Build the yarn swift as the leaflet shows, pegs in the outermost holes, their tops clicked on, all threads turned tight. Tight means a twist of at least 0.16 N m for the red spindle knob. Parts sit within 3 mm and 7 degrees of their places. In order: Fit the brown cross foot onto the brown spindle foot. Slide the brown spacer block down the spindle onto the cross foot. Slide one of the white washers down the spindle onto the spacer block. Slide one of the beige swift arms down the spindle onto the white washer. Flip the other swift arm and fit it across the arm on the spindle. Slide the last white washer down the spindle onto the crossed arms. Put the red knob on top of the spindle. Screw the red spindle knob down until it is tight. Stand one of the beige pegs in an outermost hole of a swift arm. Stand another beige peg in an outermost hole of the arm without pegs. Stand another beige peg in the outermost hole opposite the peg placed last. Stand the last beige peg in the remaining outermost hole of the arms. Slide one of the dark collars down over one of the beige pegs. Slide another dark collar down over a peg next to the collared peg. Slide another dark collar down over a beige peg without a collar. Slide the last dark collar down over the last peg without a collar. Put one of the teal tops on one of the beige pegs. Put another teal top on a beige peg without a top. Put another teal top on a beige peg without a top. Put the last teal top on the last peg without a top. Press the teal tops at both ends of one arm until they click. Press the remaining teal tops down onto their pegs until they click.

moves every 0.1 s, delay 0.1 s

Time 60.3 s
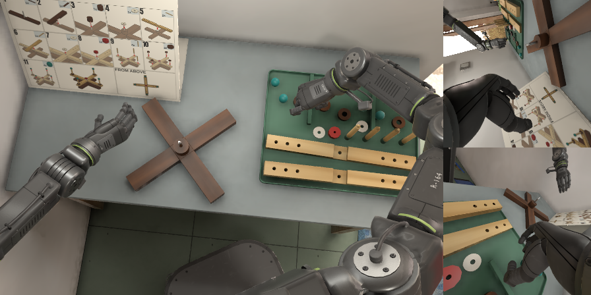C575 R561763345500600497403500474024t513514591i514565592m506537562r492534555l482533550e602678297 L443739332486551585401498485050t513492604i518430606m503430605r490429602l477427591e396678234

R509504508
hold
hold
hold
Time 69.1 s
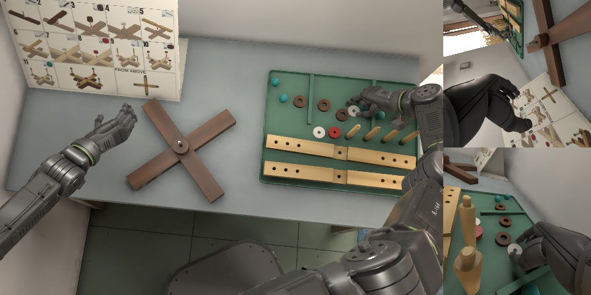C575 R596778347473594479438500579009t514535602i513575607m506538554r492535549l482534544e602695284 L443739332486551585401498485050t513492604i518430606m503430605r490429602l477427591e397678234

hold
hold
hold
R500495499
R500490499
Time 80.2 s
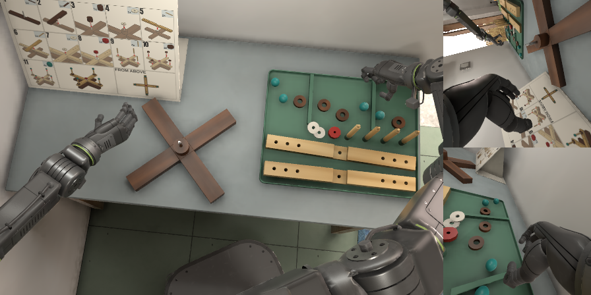C575 R602764358485598487432499573025t513513591i513565591m505537562r491533555l482533550e607686286 L443739332486551585401498485050t513492604i518430606m503430605r490429602l477427591e397678234

R500499499
hold
hold
R503490502501500499500
R507481506502500498500
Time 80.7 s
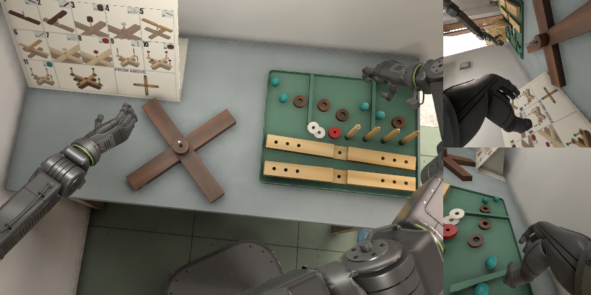C575 R603764358487598488432500573025t513513591i513565591m505537562r491533555l482533550e607686286 L443739332486551585401498485050t513492604i518430606m503430605r490429602l477427591e396678234

R513469511504500496500
R517462515504500495500
R517462514504500495500
R514468512504500496500
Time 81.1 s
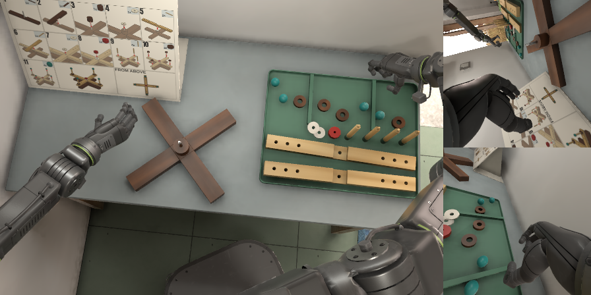C575 R606757361490599490432500573025t513513591i513565591m505537562r491533555l482533550e610682286 L443739332486551585401498485050t513492604i518430606m503430605r490429602l477427591e396678234

R509479507
R504488503
hold
hold
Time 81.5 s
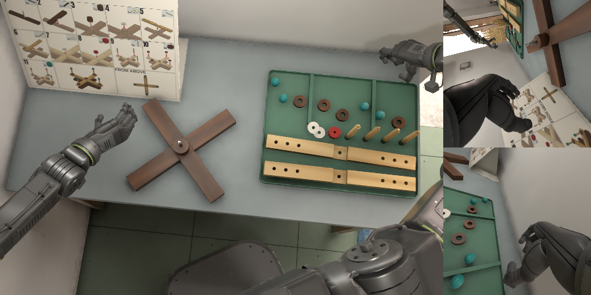C575 R610750365493600494432500573025t513513591i513565591m505537562r491533555l482533550e612678286 L443739332486551585401498485050t513492604i518430606m503430605r490429602l477427591e396678234

hold
hold
R495501495501496500500
R490503492501491499500
R483506488502485499500
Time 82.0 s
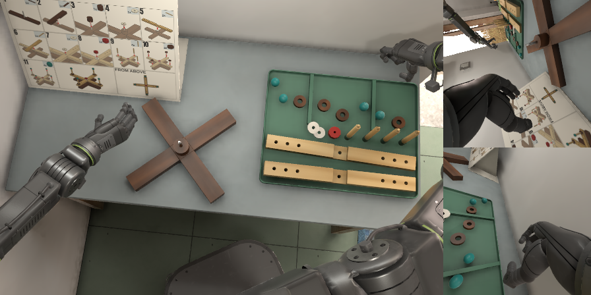C575 R610749365493600494432500573025t513513591i513565591m505537562r491533555l482533550e612678286 L443739332486551585401498485050t513492604i518430606m503430605r490429602l477427591e396678234

R478507485503481499500
R474509483503478499500
R473509481504476499500
R473509481504475500500
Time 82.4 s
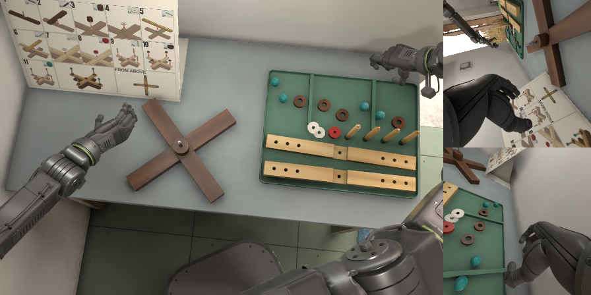C575 R604752362496600496420499560025t513513591i513565591m505537562r491533555l482533550e613679285 L443739332486551585401498485050t513492604i518430606m503430605r490429602l477427591e396678234

R473509481504475500500e497504500
R473510481504475500500e497503501
R473510481504475500500e496505502
R472510481504475501500
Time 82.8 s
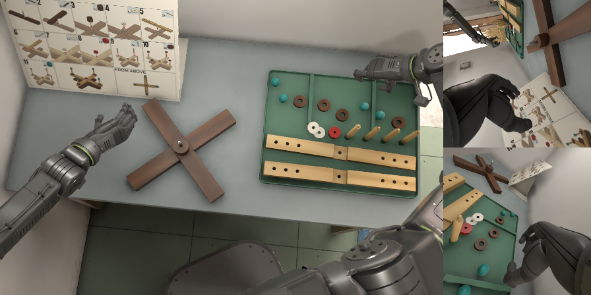C575 R596755356497600499407498536025t513513591i513565591m505537562r491533555l482533550e612681284 L443739332486551585401498485050t513492604i518430606m503430605r490429602l477427591e397678234

R472509481503475501500
R472509481503476501500
R473510481503476501500
R473510481504476502500
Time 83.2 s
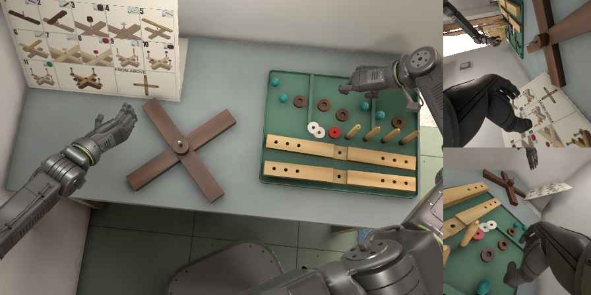C575 R588758351496600502401496510025t513513591i513565591m505537562r491533555l482533550e611683284 L443739332486551585401498485050t513492604i518430606m503430605r490429602l477427591e397678234

R473510482504475502500
R473510481503475502500
R473510482503475502500
R473510481503475502500
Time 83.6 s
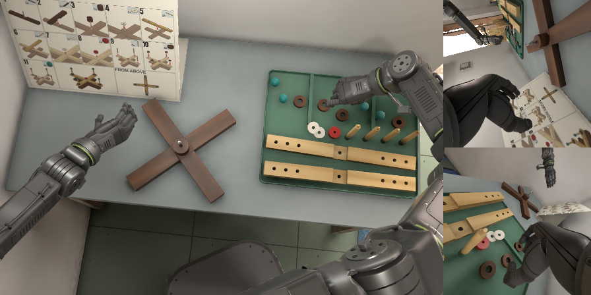C575 R580762346494600505401495484025t513513591i513565591m505537562r491533555l482533550e609686285 L443739332486551585401498485050t513492604i518430606m503430605r490429602l477427591e397678234

R473510482503475503500
R473511482503476503500e487507508
R475513483502477503500e486506510
R479516486502481502500e485506510
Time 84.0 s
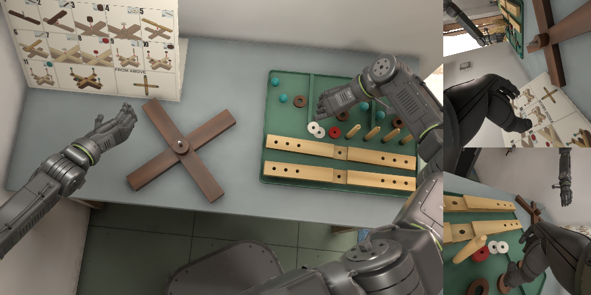C575 R571765340490599506409493458025t513513591i513565591m505537562r491533555l482533550e606689286 L443739332486551585401498485050t513492604i518430606m503430605r490429602l477427591e397678234

R485517489501486501500e485507509
R491513493501492501500e488505507
Re493503504
hold
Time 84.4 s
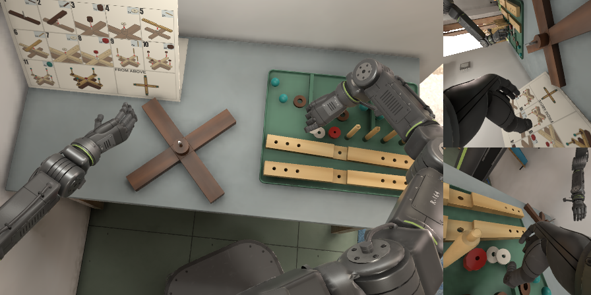C575 R566770337487599505418492443025t513513591i513565591m505537562r491533555l482533550e602690289 L443739332486551585401498485050t513492604i518430606m503430605r490429602l477427591e397678234

hold
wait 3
R500499500
hold
hold
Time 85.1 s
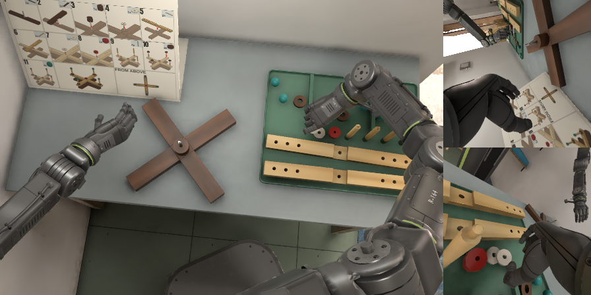C575 R565771337486599505419492442025t513513591i513565591m505537562r491533555l482533550e601691289 L443739332486551585401498485050t513492604i518430606m503430605r490429602l477427591e397678234

hold
R500505499501499499500
R500511499501499498500
R499518499501498497500
R499521499
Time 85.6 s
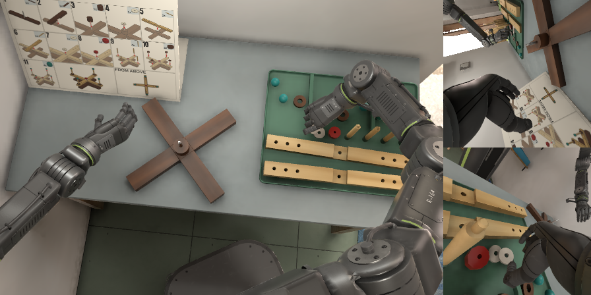C575 R565773337487599506419493442025t513513591i513565591m505537562r491533555l482533550e600691289 L443739332486551585401498485050t513492604i518430606m503430605r490429602l477427591e397678234

R499520499
R499516498
R499510498
hold
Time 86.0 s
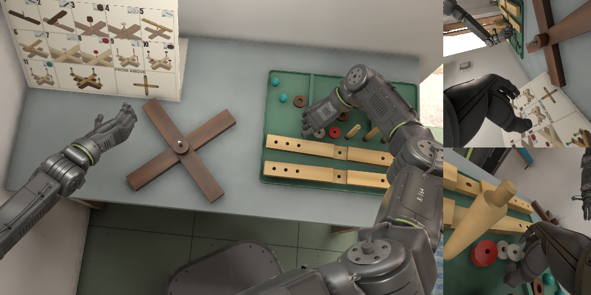C575 R565779337489599506420494441025t513513591i513565591m505537562r491533555l482533550e595695291 L443739332486551585401498485050t513492604i518430606m503430605r490429602l477427591e397678234

hold
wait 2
Rt500505500i500495500
R500499499
Ri500495500
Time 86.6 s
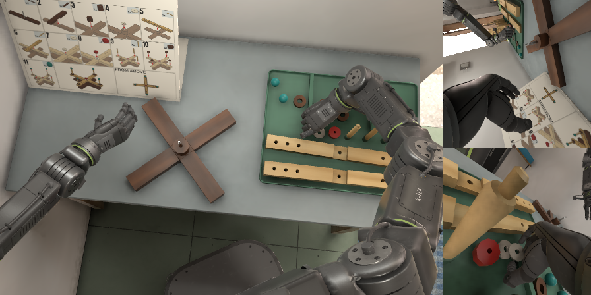C575 R565780337489599506420495441024t513514591i513564591m505537562r491533555l482533550e594695291 L443739332486551585401498485050t513492604i518430606m503430605r490429602l477427591e397678234

Ri500495500
Ri500495500
Rt501501500i501495500
Rt500500499i500499499
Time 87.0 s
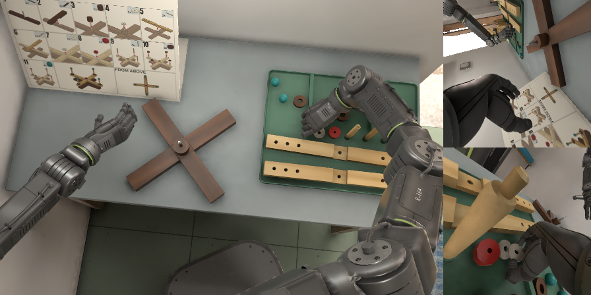C575 R565780337489599506420495441017t513518591i514558592m505537562r491533555l482533550e594695291 L443739332486551585401498485050t513492604i518430606m503430605r490429602l477427591e397678234

Rt500503499i500498499m500500498r500501498l501500499
Rt500504499m500500497r500500497l501500498
Rt500505499i500496499
Ri501495499m500500497r500500498l501500498
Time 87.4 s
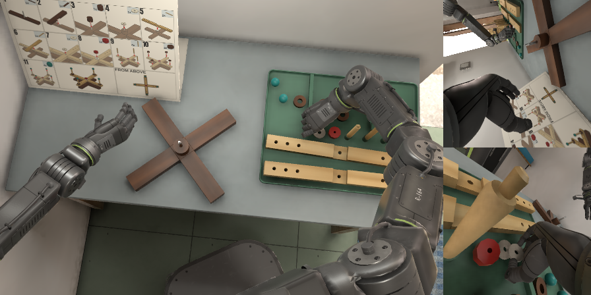C575 R565780337489599506420495441015t514519590i514557591m505537560r491534554l482533549e594695291 L443739332486551585401498485050t513492604i518430606m503430605r490429602l477427591e397678234

Rr500500498l500500498
Rm500500497r500500498
Ri501495498r500500498l500500498
hold
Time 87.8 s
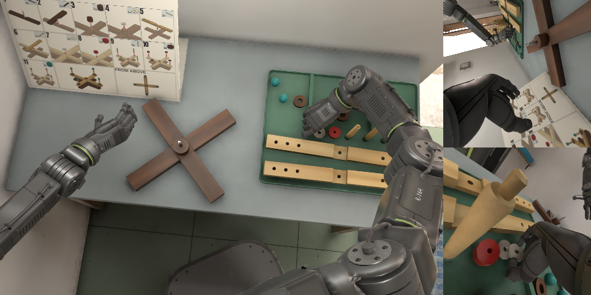C575 R565780337489599506420495441014t514520590i514557592m505537557r491534551l482533546e594695291 L443739332486551585401498485050t513492604i518430606m503430605r490429602l477427591e397678234

R499495499m500500498r500501498l500501499
R498486499
R488478497500504500500
R472472494498509499500
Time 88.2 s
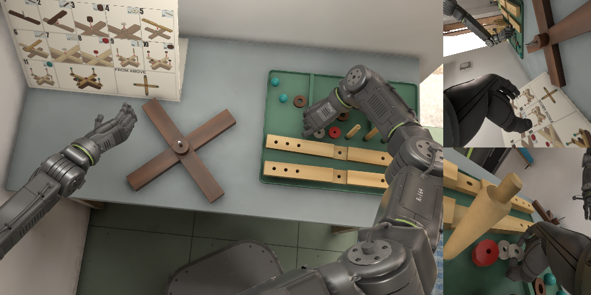C575 R565779337489599506420495441014t514520590i515557592m505537555r492534549l482534545e595695291 L443739332486551585401498485050t513492604i518430606m503430605r490429602l477427591e397678234

R454472491496514499500
R441474489494517499500
R435478489494519500500e502497501
R431480488493520500500
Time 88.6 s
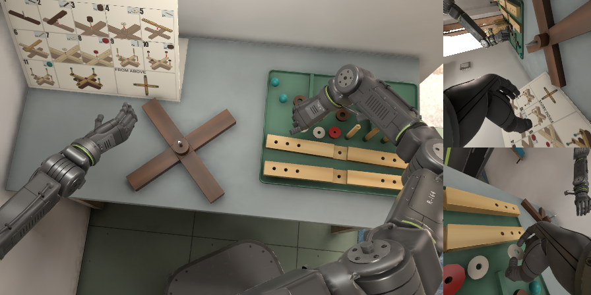C575 R554771335491600504413495450014t514521590i515557592m505537554r492534549l482534545e601692288 L443739332486551585401498485050t513492604i518430606m503430605r490429602l477427591e397678234

R430482488493521501500
R430482487493521501500
R429483488493521501500
R429483488494521502500
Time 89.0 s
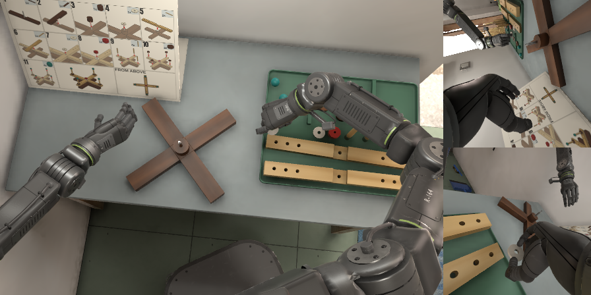C575 R534766332493600499405492470014t514521590i515557592m505537554r492534549l482534545e599692289 L443739332486551585401498485050t513492604i518430606m503430605r490429602l477427591e397678234

R429483488494521502500
R430483488494521502500
R430483488494521503500
R431483488494521503500
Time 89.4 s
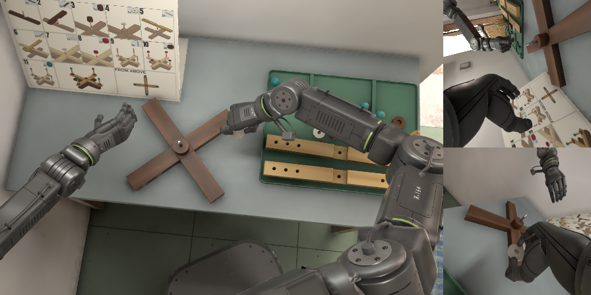C575 R512761328491599494401491493014t514521590i515557592m505537554r492534549l482534545e593695291 L443739332486551585401498485050t513492604i518430606m503430605r490429602l477427591e397678234

R431484488494521504500
R432485488494520504500
R440491489495518503500
R454499491497514503500
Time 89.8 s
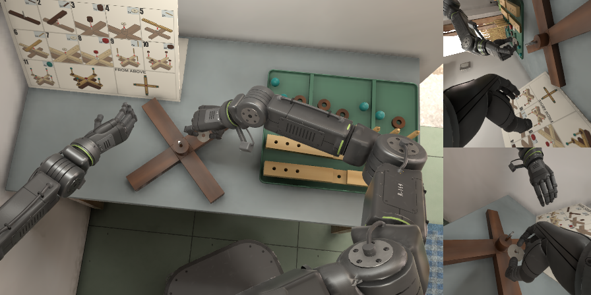C575 R491757325486598489402488515014t514521590i515557592m505537554r492534549l482534545e583700294 L443739332486551585401498485050t513492604i518430606m503430605r490429602l477427591e397678234

R470504494498509502500e478510499
hold
hold
hold
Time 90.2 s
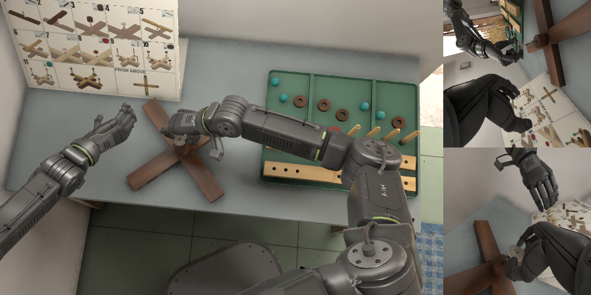C575 R478757323483598488405487528014t514521590i515557592m505537554r492534549l482534545e575704293 L443739332486551585401498485050t513492604i518430606m503430605r490429602l477427591e396678234

R500500499
hold
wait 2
R501501499498500503500
R502504499497500506500
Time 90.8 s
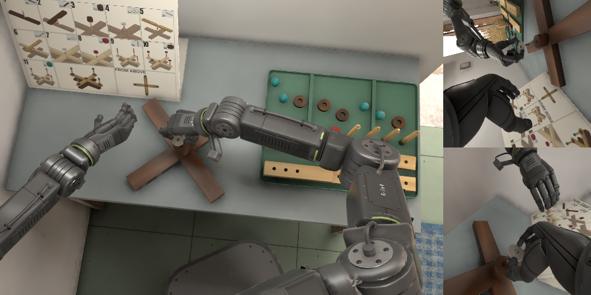C575 R478757323482598488405486528014t514521590i515557592m505537554r492534549l482534545e575704293 L443739332486551585401498485050t513492604i518430606m503430605r490429602l477427591e396678234

R502508499496500508500
R502512499496500508500
R502513499
R502512499
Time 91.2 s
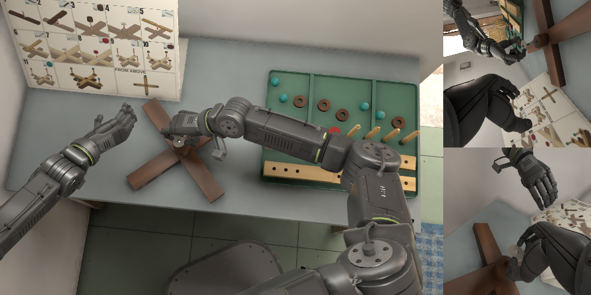C575 R478760322475595484406480529014t514521590i515557592m505537554r492534549l482534545e575705292 L443739332486551585401498485050t513492604i518430606m503430605r490429602l477427591e396678234

R501507499
hold
hold
hold
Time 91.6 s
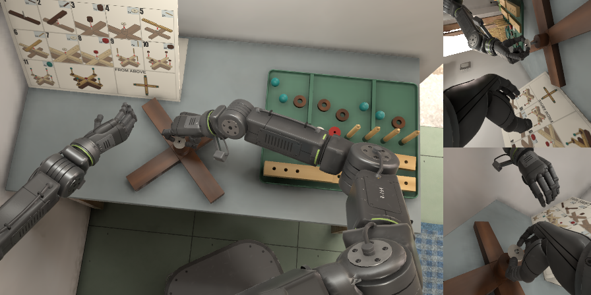C575 R478762322474595483407479529014t514521590i515557592m505537554r492534549l482534545e575706291 L443739332486551585401498485050t513492604i518430606m503430605r490429602l477427591e396678234

R501501499500500501500
R501503499499500502500
R501504499
R501504499
R500502499500500501500
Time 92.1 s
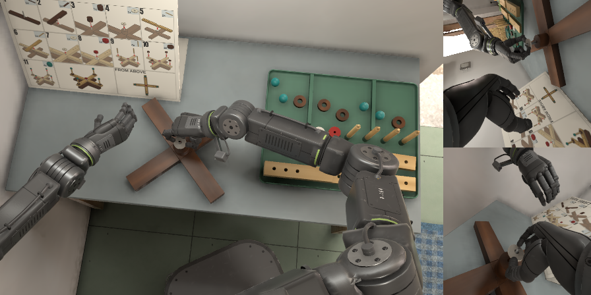C575 R478763322472594482407478529014t514521590i515557592m505537554r492534549l482534545e575706291 L443739332486551585401498485050t513492604i518430606m503430605r490429602l477427591e396678234

Rt500502500i501494497m500501500r500501499l500501499
hold
hold
R501504499
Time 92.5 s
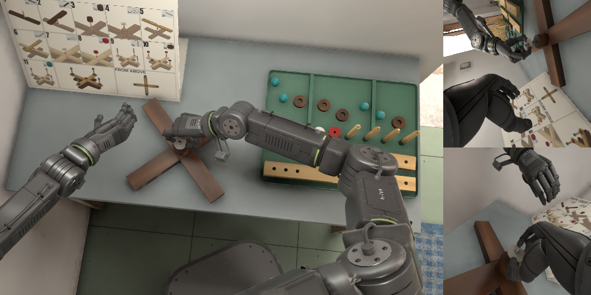C575 R478764322472594482407477529015t514520591i515557592m505538554r492535548l481535544e575706290 L443739332486551585401498485050t513492604i518430606m503430605r490429602l477427591e396678234

R500508499
R500512499
R500513499499501501500
R501512499
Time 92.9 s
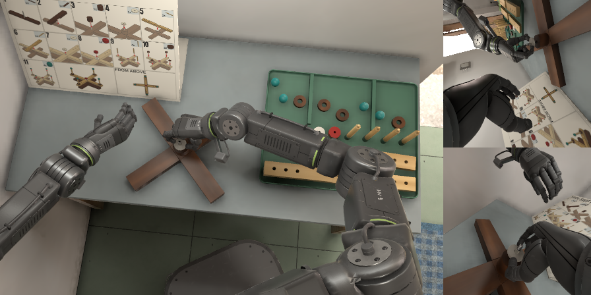C575 R478766322471594482407477529015t514520591i515557591m505538554r492535548l481535544e574707290 L443739332486551585401498485050t513492604i518430606m503430605r490429602l477427591e396678234

R501509499
R500506499500500500500
hold
hold
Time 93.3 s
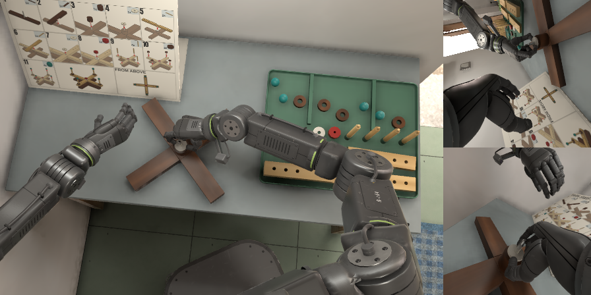C575 R478768322471594482407477530014t515521590i515557591m505538554r492535548l481535544e572708289 L443738332486551585401498485050t513492604i518430606m503430605r490429602l477427591e396678234

hold
hold
R500500500
hold
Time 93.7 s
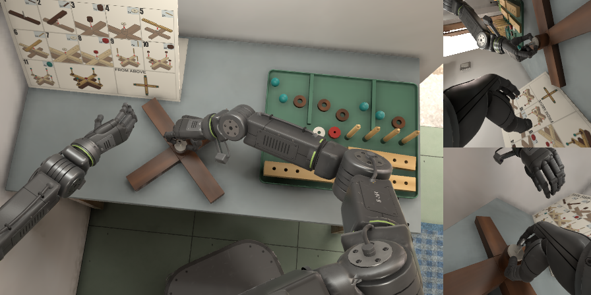C575 R478769322471594482407477530014t515521590i515557591m505538554r492535548l481535544e572708289 L443739332486551585401498485050t513492604i518430606m503430605r490429602l477427591e397678234

hold
R500500499
hold
R500499499
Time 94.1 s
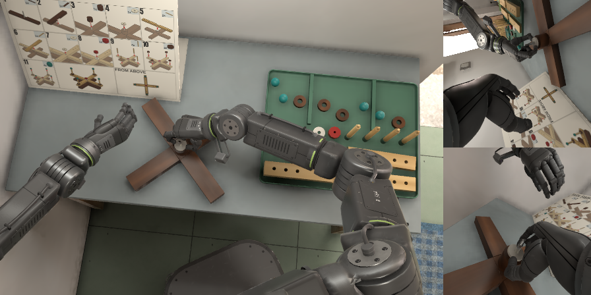C575 R478768323471594481407477530014t516521590i515557591m505538554r492535548l481535544e572708289 L443739332486551585401498485050t513492604i518430606m503430605r490429602l477427591e397678234

hold
hold
hold
hold
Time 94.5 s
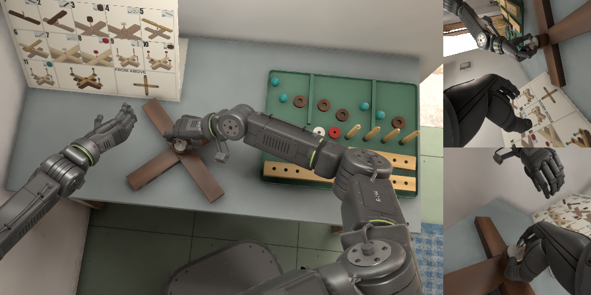C575 R478768323471594481407477530014t515520591i515557591m505538554r492535548l481535544e572708289 L443739332486551585401498485050t513492604i518430606m503430605r490429602l477427591e396678234

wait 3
Rt498502500
Rt499501500i500498499
Rt500499500i500501500
hold
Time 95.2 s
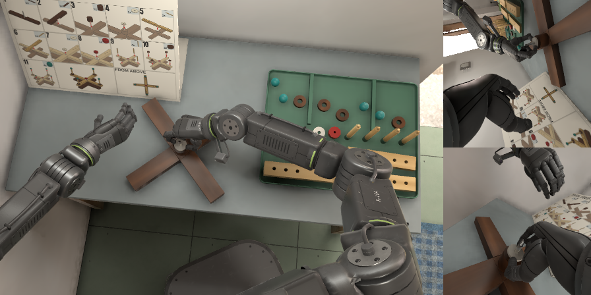C575 R478768323471594481407477530015t515520591i515557591m505538554r492535548l481535544e572708289 L443739332486551585401498485050t513492604i518430606m503430605r490429602l477427591e396678234

Rt500498500i500502500
Rt500497500i500503500
Rt499495501i499504500
Rt498492501i499506500m500499504r500499503l500500501
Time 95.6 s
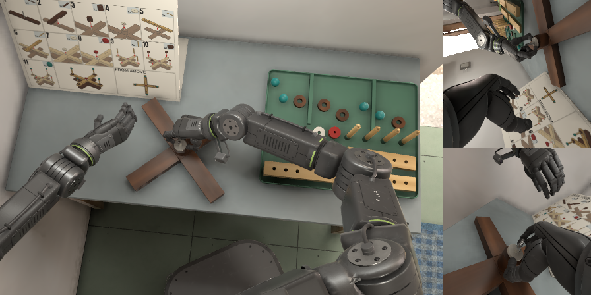C575 R478768323471594481407477530018t515518590i515560591m505538554r492535548l481535544e572708289 L443739332486551585401498485050t513492604i518430606m503430605r490429602l477427591e396678234

Rt497492500m500500505l501498503
Rm500500505l500499503
R501500499t498495500m500500504r500500502
R501495499t500501500m500499503l500500501
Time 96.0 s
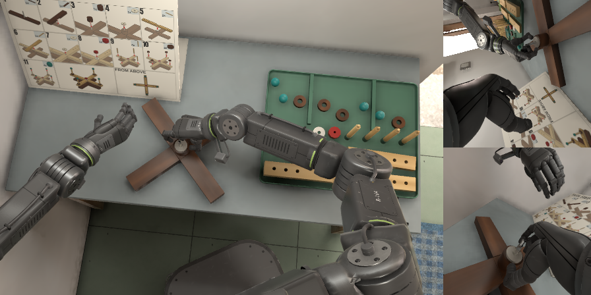C575 R478768323471594481407477530028t513510591i514565591m505537560r492534551l482533546e572708289 L443739332486551585401498485050t513492604i518430606m503430605r490429602l477427591e396678234

R501489498t501503500r500500502l500500501
R501483497l500500501
R500480498t500502500r500500502l500500501
R500483499l501500501
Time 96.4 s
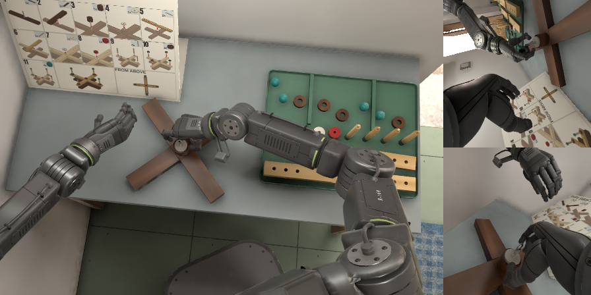C575 R478765322471594482407477530026t513512591i514565591m505536562r492534553l481534548e573707290 L443739332486551585401498485050t513492604i518430606m503430605r490429602l477427591e396678234

R500489499r500500502l501500501
hold
Rl500500501
hold
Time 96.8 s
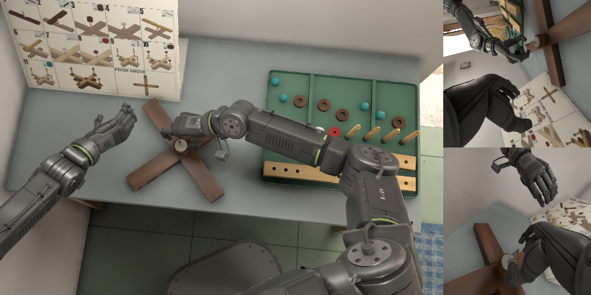C575 R478762322471594481407477530025t513513591i514565591m505536562r492534555l482534549e575706291 L443739332486551585401498485050t513492604i518430606m503430605r490429602l477427591e396678234

R501499499
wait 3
Rt501498504i500504506m500500506r500499502l500499501
Rt502491511i501512512m499505521r500497513l501497507
Rt502483513i502519512m498525538r498513537l500502526
Rt500481508i504517506m498544535r497545544l497526539
